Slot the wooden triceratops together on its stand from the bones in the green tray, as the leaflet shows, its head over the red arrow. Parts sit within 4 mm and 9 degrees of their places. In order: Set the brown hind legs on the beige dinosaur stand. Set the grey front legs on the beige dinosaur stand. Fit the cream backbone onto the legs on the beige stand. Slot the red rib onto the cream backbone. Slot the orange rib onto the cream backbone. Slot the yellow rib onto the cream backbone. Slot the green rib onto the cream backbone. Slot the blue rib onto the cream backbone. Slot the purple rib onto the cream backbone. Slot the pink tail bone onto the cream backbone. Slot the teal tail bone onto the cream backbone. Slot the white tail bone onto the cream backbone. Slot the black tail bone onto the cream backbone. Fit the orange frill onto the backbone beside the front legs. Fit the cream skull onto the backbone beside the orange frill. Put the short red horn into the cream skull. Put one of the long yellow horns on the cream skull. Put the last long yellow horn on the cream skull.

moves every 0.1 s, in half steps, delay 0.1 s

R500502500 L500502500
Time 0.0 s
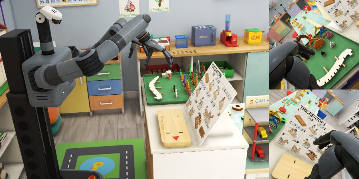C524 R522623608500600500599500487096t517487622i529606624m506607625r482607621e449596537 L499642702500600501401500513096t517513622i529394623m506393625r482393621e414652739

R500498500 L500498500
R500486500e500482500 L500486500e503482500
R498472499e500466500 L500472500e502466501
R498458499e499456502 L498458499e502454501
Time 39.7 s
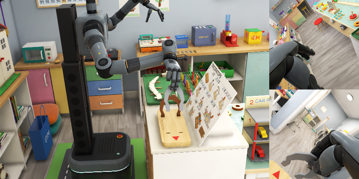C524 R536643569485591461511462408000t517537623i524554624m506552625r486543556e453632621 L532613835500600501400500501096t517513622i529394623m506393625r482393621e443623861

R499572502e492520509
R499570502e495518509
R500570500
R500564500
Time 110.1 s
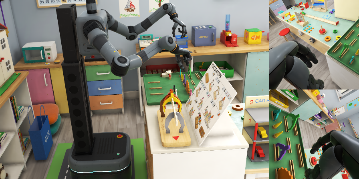C524 R573662705533593485566488575023t517519623i526574625m506544575r487540566e478634636 L573639807478595477408488537042t517483624i526424625m506424624r487460566e485636831

R533514600507470504500
R532514601507470501500
R532514601507470501500
R532514598506472502500
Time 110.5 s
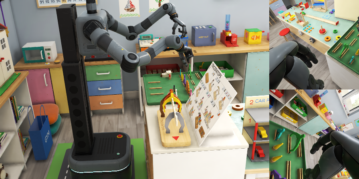C524 R580665728533594497548486587023t517519623i526574625m506544575r487540566e490633650 L573640807478595477408488537042t517483624i526424625m506424624r487460566e485636831

R533512594506472502500
R527510579506476502500
R520508559504482501500
R511506530
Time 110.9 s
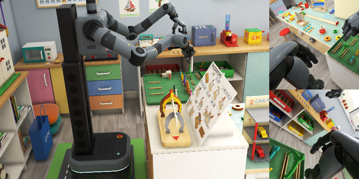C524 R586667747531595507530484594023t517519623i526574625m506544575r487540566e498629664 L573640807478595477408488537042t517483624i526424625m506424624r487460566e485636831

hold
hold
hold
R500502500
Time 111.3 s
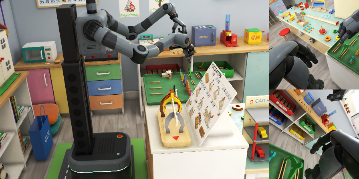C524 R587667750530595508528483594023t517519623i526574625m506544575r487540566e499629666 L573640807478595477408488537042t517483624i526424625m506424624r487460566e485636831

hold
R500512500t500505500i500496500
R500528500
R500540500i500496500
R500540500t500503500i500496500
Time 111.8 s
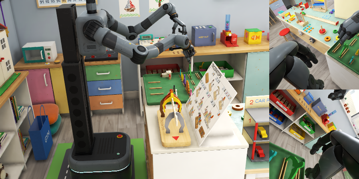C524 R587670750531595508528483594019t517522623i526571625m506544575r487540566e498630666 L573639807478595477408488537042t517483624i526424625m506424624r487460566e485636831

R500532500t500503500i500496500
R498526499t500503500i500496500
R498516499t500503500i500495500
R500508500t500503500i500496500
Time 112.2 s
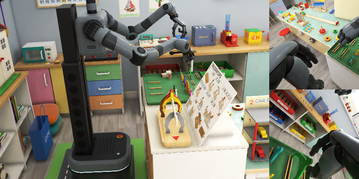C524 R587677750530595508528483594013t517526623i525566625m506544575r487540566e497633667 L573640807478595477408488537042t517483624i526424625m506424624r487460566e485636831

Rt500503500i500495500
Rt500503500i500495500
Rt500504500i500495500
Ri500495500
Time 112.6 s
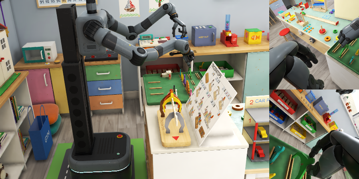C524 R587677750531595508528483594006t517529623i525560625m506544575r487540566e497633668 L573640807478595477408488537042t517483624i526424625m506424624r487460566e485636831

R500494500t500504500i500495500
R500482500t500501500i500498499
R500470500t501505499i500495498m500500499r500500499
R498460499t501509497i499492496m500500497r500500497
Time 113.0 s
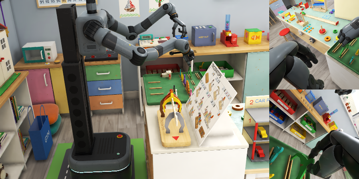C524 R587675750531595508528483594004t517531624i524557625m506544575r487540566e498632667 L573640807478595477408488537042t517483624i526424625m506424624r487460566e485636831

R498456499t501510497i499491496
R500458500t501510497i499490496m500500497r500500497
R500472500i499490497m500500497r500500497
Rm500500497
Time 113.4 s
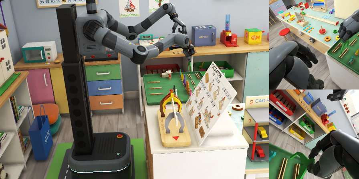C524 R587666749531595508528483594002t516532623i524556624m506544572r487540563e499629666 L573640807478595477408488537042t517483624i526424625m506424624r487460566e485636831

Rm500500497r500500497
hold
R500502500m500500497r500501497
R500488497
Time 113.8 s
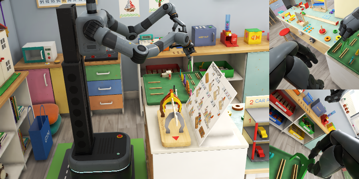C524 R587665750531595508528483594002t516532623i524556625m506544568r487540559e499629665 L573640807478595477408488537042t517483624i526424625m506424624r487460566e485636831

R496464489500502500500
R490452465500510500500t503510497m500500497r500501498
R478458431500520500500e479492432
R470470406502526501500
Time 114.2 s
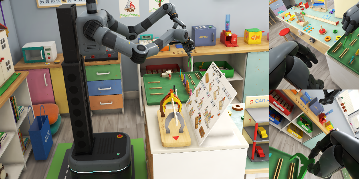C524 R585656742531595505535483592002t516532623i524556625m506544564r487542557e497627657 L573640807478595476408488537042t517483624i526424625m506424624r487460566e485637831

R468478396502528501500
R468482396500528500500
R469482397499528502500
R469482397499530502500
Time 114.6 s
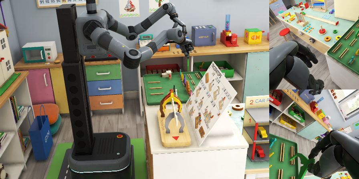C524 R579652722532595500552482584002t516532623i524556625m506544564r487542556e489628644 L573639807478595477408488537042t517483624i526424625m506424624r487460566e485637831

R469482397500530500500
R468482396500528500500
R468482396500528500500
R468482396499530502500
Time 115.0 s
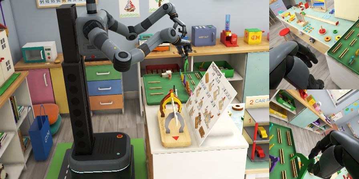C524 R572647699532595494568482571002t516532623i524556625m506544564r487542556e476627630 L573639807478595477408488537042t517483624i526424625m506424624r487460566e485637831

R469482395499530502500
R469482395500530500500
R469482395502530501500
R471482396500528503500
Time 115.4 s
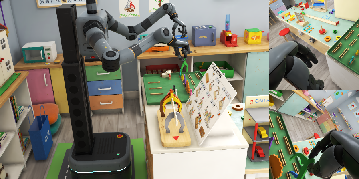C524 R565642674529595487584482551002t516532623i524556625m506544564r487542556e458621618 L573640807478595476408488537042t517483624i526424625m506424624r487460566e485637831

R471482396499528502500
R469482395500530500500
R468482396500530500500
R469482395499530502500t504509498i499490496m500501500r500501500
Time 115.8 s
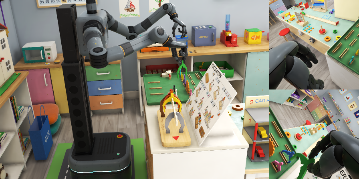C524 R559638654526595482592481535002t516532623i524556625m506544564r487542556e448615613 L573640807478595476408488537042t517483624i526424625m506424624r487460566e485637831

R471482396499530502500
R470482393500530500500
R469482392500530500500
R469482395499530502500
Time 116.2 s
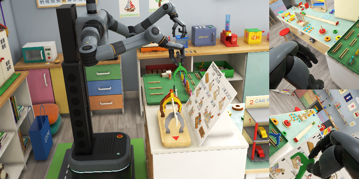C524 R552633629521595477597481512003t518531623i524556625m506545564r486543556e433612611 L573640807478595476408488537042t517483624i526424625m506424624r487460566e485637831

R470482393499530502500
R470484393500530500500
R469484392500532500500
R468482393499530502500t501511497
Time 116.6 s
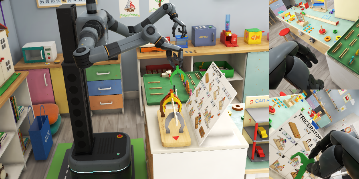C524 R546630609516595473598481493003t518531623i524556625m506545564r486543556e429613611 L573640807478595477408488537042t517483624i526424625m506424624r487460566e485637831

R469482395499530502500e490492499
R469492397500528500500e490492499
R473506406500526500500
R477528422500522500500
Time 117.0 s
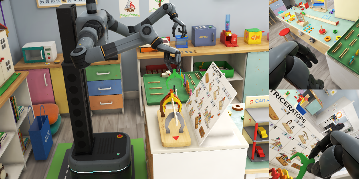C524 R539627584509595471594482471002t516532623i524556625m506545564r486543556e426614612 L573640807478595477408488537042t517483624i526424625m506424624r487460566e485637831

R485552447497516500500
R491568471497510500500
R496572489
R500568497
